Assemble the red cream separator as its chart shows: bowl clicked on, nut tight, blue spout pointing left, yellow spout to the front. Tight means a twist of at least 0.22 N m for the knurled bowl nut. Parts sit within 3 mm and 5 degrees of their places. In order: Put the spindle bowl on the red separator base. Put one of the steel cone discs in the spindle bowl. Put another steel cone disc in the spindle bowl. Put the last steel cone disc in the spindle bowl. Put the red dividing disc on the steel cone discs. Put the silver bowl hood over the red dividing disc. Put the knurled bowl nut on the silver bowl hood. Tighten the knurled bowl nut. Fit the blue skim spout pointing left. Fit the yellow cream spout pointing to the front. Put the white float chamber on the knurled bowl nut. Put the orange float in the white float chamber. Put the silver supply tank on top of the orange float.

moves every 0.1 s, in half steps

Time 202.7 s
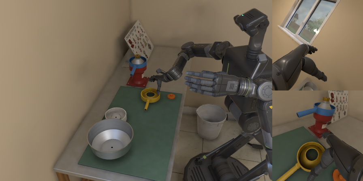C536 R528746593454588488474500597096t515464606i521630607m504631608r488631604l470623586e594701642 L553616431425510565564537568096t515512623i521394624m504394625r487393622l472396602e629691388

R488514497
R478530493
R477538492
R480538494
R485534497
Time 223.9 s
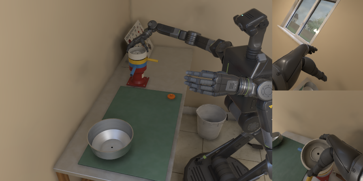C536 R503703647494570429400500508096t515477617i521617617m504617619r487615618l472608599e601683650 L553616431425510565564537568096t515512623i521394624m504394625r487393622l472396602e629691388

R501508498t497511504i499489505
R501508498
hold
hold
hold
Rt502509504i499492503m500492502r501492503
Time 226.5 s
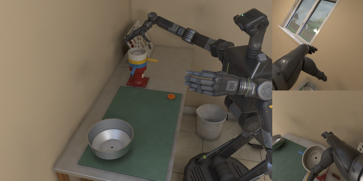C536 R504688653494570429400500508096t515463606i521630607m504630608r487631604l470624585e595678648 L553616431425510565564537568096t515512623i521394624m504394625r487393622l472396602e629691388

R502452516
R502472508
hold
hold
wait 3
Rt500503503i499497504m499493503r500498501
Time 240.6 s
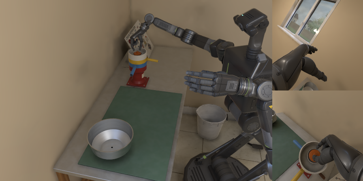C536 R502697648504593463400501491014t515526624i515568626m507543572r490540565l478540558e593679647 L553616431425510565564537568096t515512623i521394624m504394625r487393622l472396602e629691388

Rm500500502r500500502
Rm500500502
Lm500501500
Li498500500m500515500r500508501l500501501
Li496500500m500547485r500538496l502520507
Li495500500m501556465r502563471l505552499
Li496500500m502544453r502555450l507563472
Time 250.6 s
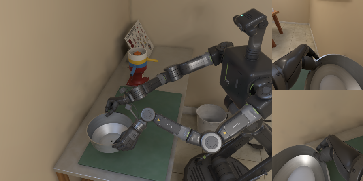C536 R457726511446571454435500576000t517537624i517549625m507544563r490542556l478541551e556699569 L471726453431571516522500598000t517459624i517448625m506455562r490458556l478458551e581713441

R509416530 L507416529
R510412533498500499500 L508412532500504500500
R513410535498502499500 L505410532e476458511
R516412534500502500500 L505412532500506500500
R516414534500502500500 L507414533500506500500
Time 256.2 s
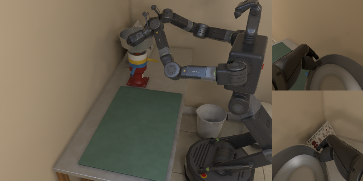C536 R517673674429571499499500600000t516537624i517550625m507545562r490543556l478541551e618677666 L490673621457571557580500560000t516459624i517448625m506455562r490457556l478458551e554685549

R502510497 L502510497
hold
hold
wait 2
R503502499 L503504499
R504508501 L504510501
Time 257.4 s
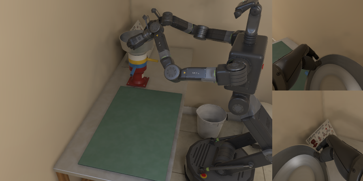C536 R517678674429571499499500600000t516537624i517550625m507545562r490543556l478541551e619680667 L490678621457571557580500560000t516459624i517448625m506455562r490457556l478458551e555689548

Lt499465480
hold
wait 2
R503498499500500500500t498519492i504481491 L503498499500500500500t499481492i504519491
Rt500499500i500499500 Lt501500500i500501500
Ri500501500 Lt500501500i500499500
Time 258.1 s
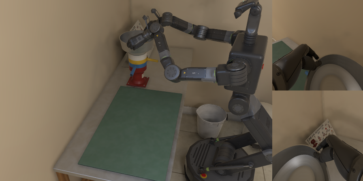C536 R517678674430571499499500600000t516536624i517551626m507545562r490543556l478541551e619680667 L490678621457571556580500561000t517460624i516446626m506455562r490457556l478458551e555689548

Rt500499500i500501500 Lt500501500i500499500
Rt500499499i500501499 Lt500501499i500499499
Rt500498499i500503499 Lt500502499i500498499
Rt499493500i498515500m500499504r500499502l500499501 Lt499509500i499491499m500501504r500501504l501502502
Rt498485500i498523497m500498507r500498506l500498505 Lt499514501i499484500l501502503
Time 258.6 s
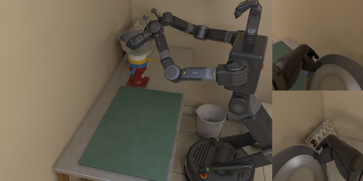C536 R517678674430571499499500600006t516530624i516557625m507545564r490542557l478541552e619680667 L490678621457571556580500560002t516466624i516440625m506456564r490458557l478459552e555689548

R502496497i498522499m500499508r500499505 Lt499514501i499484500m500501508r500502507l501502506
Rt499494500i499511500m500500503r500499503 Li499491500m500500505
Ri500501502m500500505r500500502l501500502 Li500498501m500500506r500500504
Rt500502501r500500502l501500502 Li500501501m500500504r500500502l500500502
Rm500500504r500501503 Lr500500502l500500502
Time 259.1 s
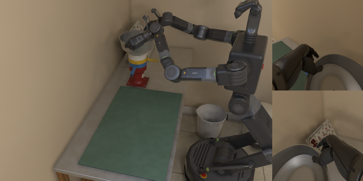C536 R517678674430571499499500600021t515522624i515572626m507543573r490541563l479539557e619680667 L490678621457571556580500560020t515477625i515428626m507457573r490459564l479461558e555689548

Rr500500502l500500502 Lm500500502
Rr500500502l500500502 Lr500500502
Lr500501501
Rr500499501
R503496499r500499501 L502494497
R505484496 L505482496
R509466494 L509466494
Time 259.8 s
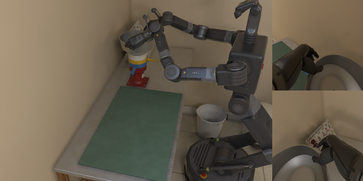C536 R517676674430571499499500600021t515522625i515572626m507544574r490540566l478539559e619680667 L491676621457571556580500560020t515477625i515429626m507457574r490460566l478461559e555689548

R517448492 L515450488
R529442493500498500500 L520442477500502500500
R556452499500496500500e528484530 L531450453500504500500e483488467
R582468504500492500500 L540468428500506500500e474500435
R597486509500492500500 L546488413500508500500e474518416
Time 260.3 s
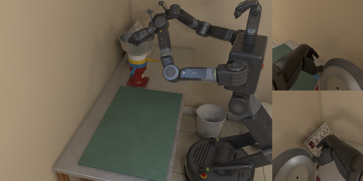C536 R530665674429571496495500600021t515522625i515572626m507544574r490540566l478539559e624676673 L498665610459570558582501558020t515477625i515429626m507457574r490460566l478461559e551685542

R602496510500490500500 L549498408500510500500e482530419
R603504511500490500500 L547504407500512500500e489536423
R599506510501490498500 L544504412498510499500e494532429
R587504510499492497500 L539504423498508499500e498526438
R572502507498492499500 L533502436499508497500
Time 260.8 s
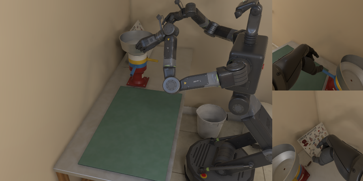C536 R554666676430571491488500599021t515522625i515572626m507544574r490540566l478539559e643682685 L509666588463570561586501551020t515477625i515429626m507457574r490460566l478461559e548693523

R554502505498494499500 L524502449499506497500
R540500505500496500500 L517502463500504500500e499506461
R522500503 L510500481500502500500e499498473
hold
L502498497
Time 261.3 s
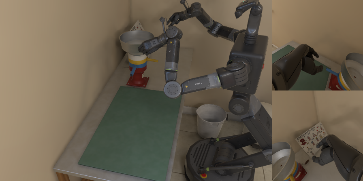C536 R561667677430571489485500599021t515522625i515572626m507544574r490540566l478539559e651683688 L512666582465570562588500548020t515477625i515429626m507457574r490460566l478461559e548694515

R501498498 L501500498
hold
hold
hold
hold
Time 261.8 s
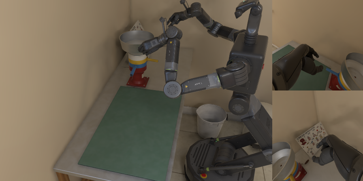C536 R561667677430571489485500599021t515522625i515572626m507544574r490540566l478539559e651683688 L512666582466571562587500548020t515477625i515429626m507457574r490460566l478461559e548694515

hold
hold
hold
hold
hold
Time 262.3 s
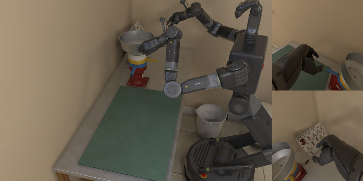C536 R561667677430571489485500599021t515522625i515572626m507544574r490540566l478539559e651683688 L512666582466571562587500548020t515477625i515429626m507457574r490460566l478461559e548694515

done
